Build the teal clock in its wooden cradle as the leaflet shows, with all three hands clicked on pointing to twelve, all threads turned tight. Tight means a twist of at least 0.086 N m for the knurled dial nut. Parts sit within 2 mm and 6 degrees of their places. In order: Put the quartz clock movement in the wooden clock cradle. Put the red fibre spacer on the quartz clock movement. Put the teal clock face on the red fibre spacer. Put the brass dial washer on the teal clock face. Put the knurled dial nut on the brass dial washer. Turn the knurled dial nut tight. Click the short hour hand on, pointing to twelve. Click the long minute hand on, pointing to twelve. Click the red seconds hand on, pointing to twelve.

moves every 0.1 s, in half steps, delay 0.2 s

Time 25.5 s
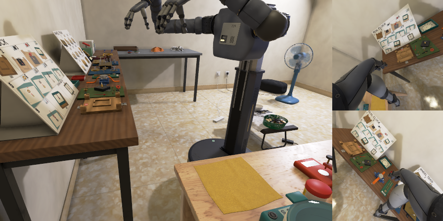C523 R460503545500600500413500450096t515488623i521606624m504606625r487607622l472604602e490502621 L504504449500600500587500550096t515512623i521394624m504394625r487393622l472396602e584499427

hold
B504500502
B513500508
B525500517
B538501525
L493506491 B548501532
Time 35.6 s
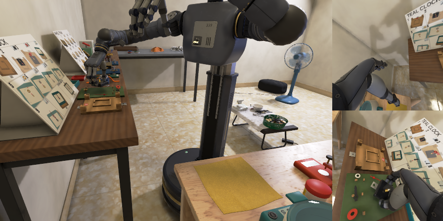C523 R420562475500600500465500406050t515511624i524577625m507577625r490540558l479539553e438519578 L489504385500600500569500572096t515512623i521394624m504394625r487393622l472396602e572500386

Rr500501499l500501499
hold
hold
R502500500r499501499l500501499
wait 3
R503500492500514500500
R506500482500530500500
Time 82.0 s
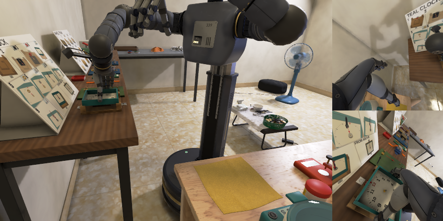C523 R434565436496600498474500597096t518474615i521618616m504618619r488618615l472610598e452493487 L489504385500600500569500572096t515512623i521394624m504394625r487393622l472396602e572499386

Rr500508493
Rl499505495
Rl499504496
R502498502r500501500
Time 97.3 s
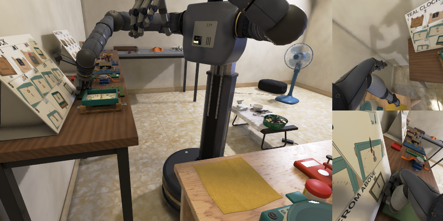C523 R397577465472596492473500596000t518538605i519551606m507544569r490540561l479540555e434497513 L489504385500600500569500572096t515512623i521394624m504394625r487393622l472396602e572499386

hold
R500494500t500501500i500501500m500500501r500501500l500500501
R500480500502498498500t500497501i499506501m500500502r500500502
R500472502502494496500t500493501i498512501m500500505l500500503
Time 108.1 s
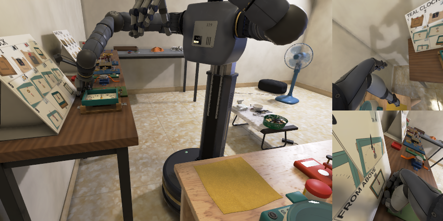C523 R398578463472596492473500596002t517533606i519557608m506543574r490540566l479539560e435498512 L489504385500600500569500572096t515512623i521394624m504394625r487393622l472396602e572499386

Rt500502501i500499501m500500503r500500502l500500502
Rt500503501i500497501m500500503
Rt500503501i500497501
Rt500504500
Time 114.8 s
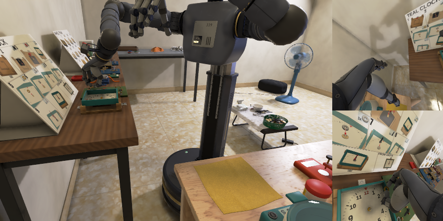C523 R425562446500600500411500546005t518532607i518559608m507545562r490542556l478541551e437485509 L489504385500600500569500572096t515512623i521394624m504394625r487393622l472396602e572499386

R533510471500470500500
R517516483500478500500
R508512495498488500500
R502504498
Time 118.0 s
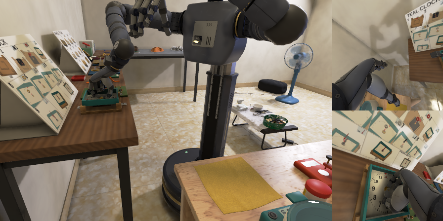C523 R434570437500600500402500518004t517533607i518558608m506544565r490542558l478541552e440488503 L489504385500600500569500572096t515512623i521394624m504394625r487393622l472396602e572499386

hold
Rt500502499i501497499
Rt500499500i500499500
Rt500498500i500502500
Rt500497501i499503500
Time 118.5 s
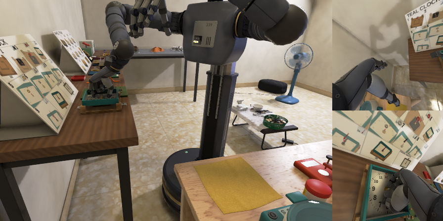C523 R434570437500600500402500518004t517533607i518558608m506544565r490542558l478541552e440488503 L489504385500600500569500572096t515512623i521394624m504394625r487393622l472396602e572499386

Rt500496501i499505500
Rt500495500i499508500m500499503r500499502l500500502
Rt500496500i499507499m500500506r500499505l500500503
Rt500498499m500500506l501498505
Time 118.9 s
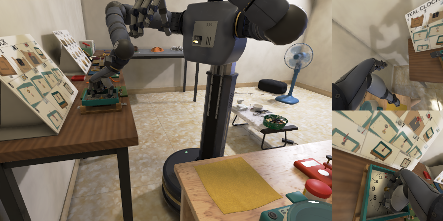C523 R434570437500600500402500518008t517530607i518561608m506544565r490542558l478541552e440488503 L489504385500600500569500572096t515512623i521394624m504394625r487393622l472396602e572499386

Ri500501500m500500505r500500503l500499503
Rm500500504r500500502
R500492500r500500502l500500502
R500476500r500500502
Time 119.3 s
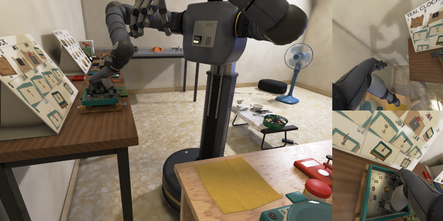C523 R434570437500600500402500518015t517526607i517568608m506544572r490541563l478540557e440488503 L489504385500600500569500572096t515512623i521394624m504394625r487393622l472396602e572499386

R503462506500494500500
R509458517500482500500r500499501l501499501
R515464535500470500500r500499501
R523476558500466500500
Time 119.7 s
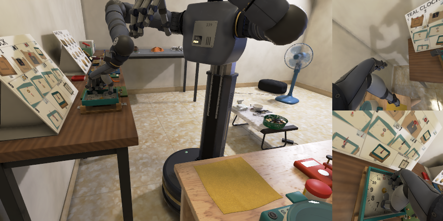C523 R434565438500600500401500514015t517526606i517568608m506544574r490541565l478540559e439484507 L489504385500600500569500572096t515512623i521394624m504394625r487393622l472396602e572499386

R532490573500466500500
R535500579500464498500
R532508575500464498500
R528516567500464500500
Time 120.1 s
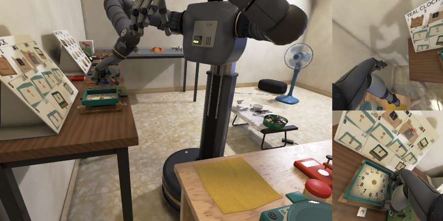C523 R439560449499600500400499493015t517526606i517568608m506544574r490540566l479539560e435480518 L489504385500600500569500572096t515512623i521394624m504394625r487393622l472396602e572499386

R524526552500464500500
R517538538500466498500
R510542523502470498500e491534535
R505536510500478500500e492536527
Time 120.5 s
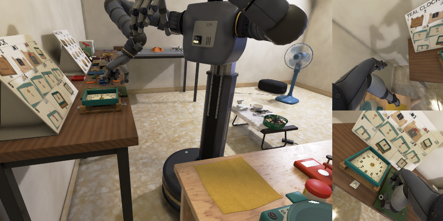C523 R445565464500600500407500463015t517526606i517568608m506544574r490540566l479539560e430481536 L489504385500600500569500572096t515512623i521394624m504394625r487393622l472396602e572499386

R502524504500488500500e495524516
hold
hold
hold
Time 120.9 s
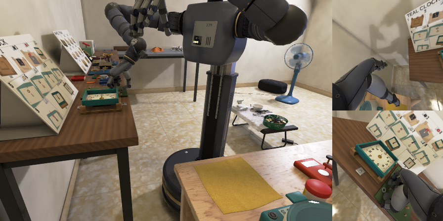C523 R446571466500600500413500450015t517526606i517568608m506544574r490540566l479539560e429487540 L489504385500600500569500572096t515512623i521394624m504394625r487393622l472396602e572499386

hold
R498510500
R496520500
R498522500
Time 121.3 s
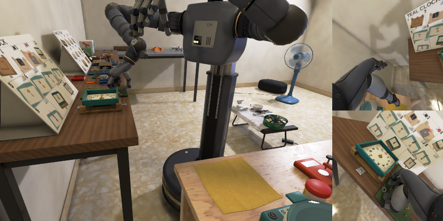C523 R446571466500600500413500450015t517526606i517568608m506544574r490540566l479539560e429487539 L489504385500600500569500572096t515512623i521394624m504394625r487393622l472396602e572499386

R500518500
R500514500
R500508500
R500504500
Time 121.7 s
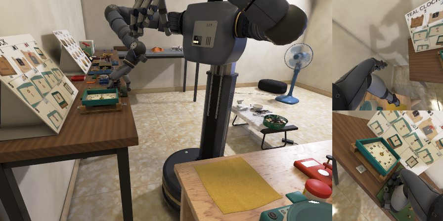C523 R446576466500600500413500450015t517526606i517568608m506544574r490540566l479539560e429489538 L489504385500600500569500572096t515512623i521394624m504394625r487393622l472396602e572499386

hold
hold
Rt500504500i500496500
Rt501505500
Ri501495500
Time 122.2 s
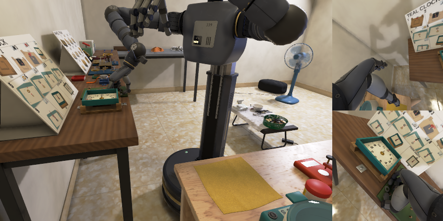C523 R446576466500600500413500450015t517526606i517567607m506544574r490540566l479539560e429490538 L489504385500600500569500572096t515512623i521394624m504394625r487393622l472396602e572499386

Ri500496501
Rt500502500i501496501
Ri501496501
Rt500503500i501495500
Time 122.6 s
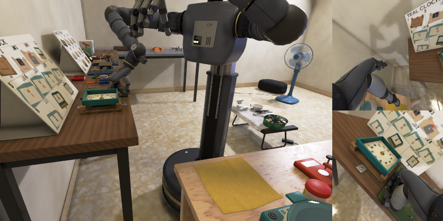C523 R446576466500600500413500450007t518531606i518563608m507544574r490540566l479539560e429490538 L489504385500600500569500572096t515512623i521394624m504394625r487393622l472396602e572499386

Rt500503500i500495500
Rt500499499i500499499
Rt500501498i500498498m500500499r500500499l500500499
R502502502t500503498i500497498m500500497r500500497l500500498
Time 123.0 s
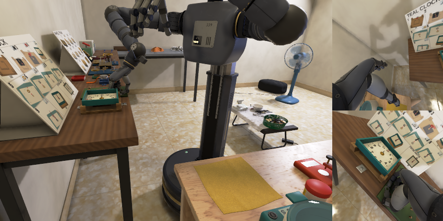C523 R446576466500600500413500450004t517532607i518560608m507544574r490540566l479539560e429490538 L489504385500600500569500572096t515512623i521394624m504394625r487393622l472396602e572499386

R500490500l500500497
R500480500i501496499m500500497r500500497
R500472500t501503499i501495499m500500497r500500497l501501498
R500470500t501504498i501495498m500500497l501501498
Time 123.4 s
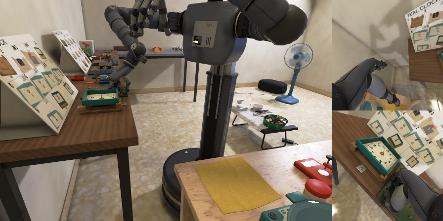C523 R446574466500600500413500450004t517533606i518560608m507544571r490540563l479539557e429489539 L489504385500600500569500572096t515512623i521394624m504394625r487393622l472396602e572499386

R500472500t501506497i501494497m500500497r500500497l500501498
R500476500
R500486500t500507497i501493497m500500497r500501497l500500498
hold
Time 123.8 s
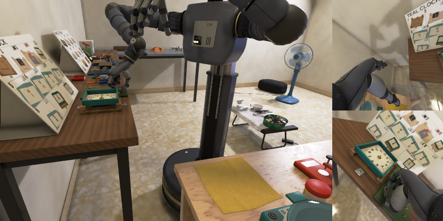C523 R446569466500600500413500450004t518533606i518559608m507544567r490540559l479540554e429486541 L489504385500600500569500572096t515512623i521394624m504394625r487393622l472396602e572499386

Rm500500497l500501498
Rm500501498r499501499
R500498500
R498484496500504500500
R495472486500506500500m500500499r500501499l500501499
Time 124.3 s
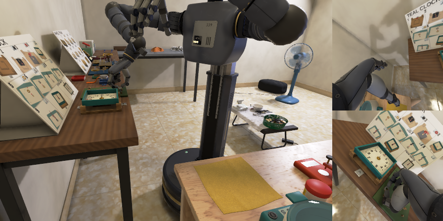C523 R446568466500600500413500450004t518533607i518559608m507544564r490541557l478541552e429485541 L489504385500600500569500572096t515512623i521394624m504394625r487393622l472396602e572499386

R485470461500510500500
R474474433500512500500e509480445
R465486415500512500500e512486429
R462494408500512502500
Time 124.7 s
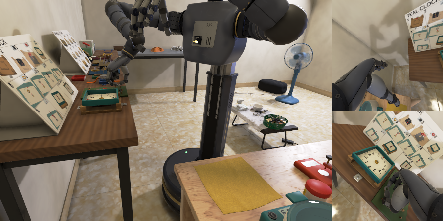C523 R444563462500600500411500454004t517533607i518559608m507545563r490542556l478542551e430483538 L489504385500600500569500572096t515512623i521394624m504394625r487393622l472396602e572499386

R467500417500510500500
R472502431500510500500
R480510456498508502500
R490516477498504502500
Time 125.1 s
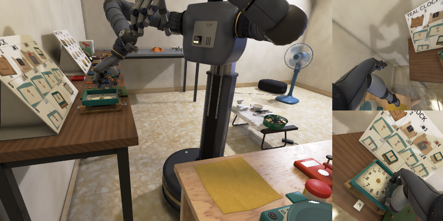C523 R437562443500600501407501462004t517533607i518559608m507545563r490542556l478542551e433482523 L489504385500600500569500572096t515512623i521394624m504394625r487393622l472396602e572499386

R497512492
hold
hold
hold
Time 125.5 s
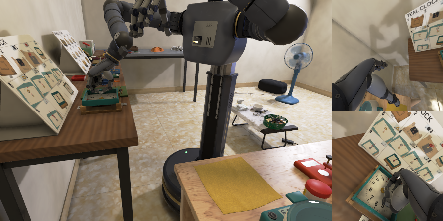C523 R434564437500600500406500466004t517533607i518559608m507545563r490542556l478542551e434484517 L489504385500600500569500572096t515512623i521394624m504394625r487393622l472396602e572499386

R498506500
R498514502
R498518502
R500516500
